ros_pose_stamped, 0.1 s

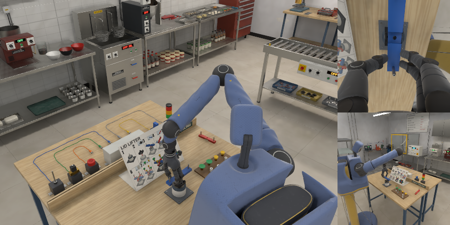R 520 17 157, -3 -6 -100, -98 -20 4, 28, tips 0 -26 176, 15 25 178, -15 25 178. Base. Camera -509 672 1372, 72 -44 -53, -53 -85 -1
pose: {position: {x: 0.5198, y: 0.0167, z: 0.1568}, orientation: {x: 0.775, y: -0.630, z: 0.008, w: 0.035}}
gripper: {position: 0.0279}
thumb: {thumb_x: 0.0000, thumb_y: -0.0256, thumb_z: 0.1760}
index: {index_x: 0.0152, index_y: 0.0248, index_z: 0.1782}
middle: {middle_x: -0.0152, middle_y: 0.0249, middle_z: 0.1776}
base: {forward: 0.0000, left: 0.0000, turn_left: 0.000}

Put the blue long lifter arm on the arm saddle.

pose: {position: {x: 0.5194, y: 0.0174, z: 0.1547}, orientation: {x: 0.776, y: -0.630, z: 0.009, w: 0.035}}
gripper: {position: 0.0133}
thumb: {thumb_x: 0.0000, thumb_y: -0.0018, thumb_z: 0.1664}
index: {index_x: 0.0152, index_y: 0.0065, index_z: 0.1719}
middle: {middle_x: -0.0152, middle_y: 0.0069, middle_z: 0.1717}
